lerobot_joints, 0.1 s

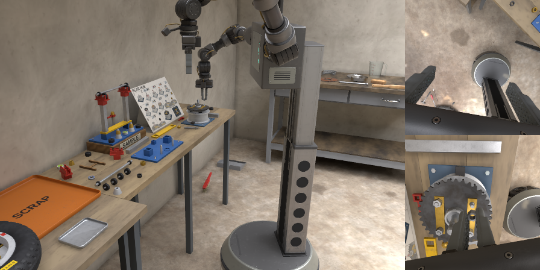R joints 91 80 -124 90 -57 0 -160, 356 -626 161, 0 0 -100, -98 18 0, 12. L joints -27 139 38 112 -71 39 147, 447 373 541, 0 0 -100, 0 -100 0, 110. Torso joints 904. Base. Camera 435 1746 785, -3 -94 -35, -100 3 0
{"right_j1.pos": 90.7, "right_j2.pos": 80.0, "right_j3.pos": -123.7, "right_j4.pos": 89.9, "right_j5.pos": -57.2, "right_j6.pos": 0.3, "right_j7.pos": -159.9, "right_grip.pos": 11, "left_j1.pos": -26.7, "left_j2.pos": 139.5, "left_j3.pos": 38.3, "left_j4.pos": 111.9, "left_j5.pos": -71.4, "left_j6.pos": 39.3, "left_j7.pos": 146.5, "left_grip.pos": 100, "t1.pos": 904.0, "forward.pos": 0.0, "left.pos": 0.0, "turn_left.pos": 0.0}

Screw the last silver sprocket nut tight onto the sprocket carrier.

{"right_j1.pos": 90.2, "right_j2.pos": 80.3, "right_j3.pos": -123.8, "right_j4.pos": 89.8, "right_j5.pos": -56.2, "right_j6.pos": 0.4, "right_j7.pos": -161.0, "right_grip.pos": 0, "left_j1.pos": -26.5, "left_j2.pos": 139.3, "left_j3.pos": 38.4, "left_j4.pos": 112.2, "left_j5.pos": -71.5, "left_j6.pos": 39.2, "left_j7.pos": 146.7, "left_grip.pos": 100, "t1.pos": 904.0, "forward.pos": 0.0, "left.pos": 0.0, "turn_left.pos": 0.0}
